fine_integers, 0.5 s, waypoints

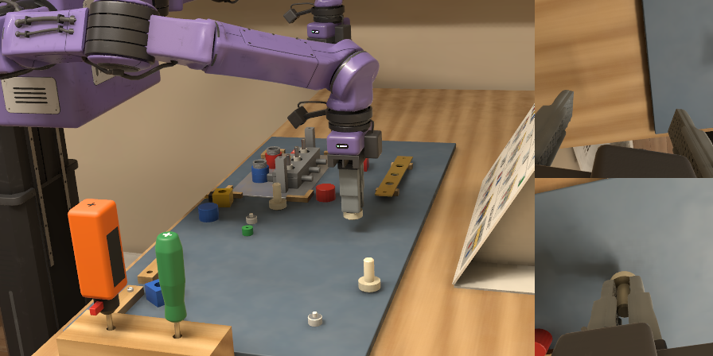R 598 -163 66, 0 1 -100, -1 -100 -1, 13. L 431 363 136, 0 0 -100, -34 -94 0, 94. Base. Camera 898 -1375 558, -32 89 -34, 95 32 -7
59846,-16334,6573,-31352,126,-20,1302,43076,36267,13613,-30937,5448,-9,9400,0,0,0

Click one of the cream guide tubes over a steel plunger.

54457,-7021,12868,-31360,122,32,38,43064,36304,13623,-30936,5448,-10,9400,-2,4,-4
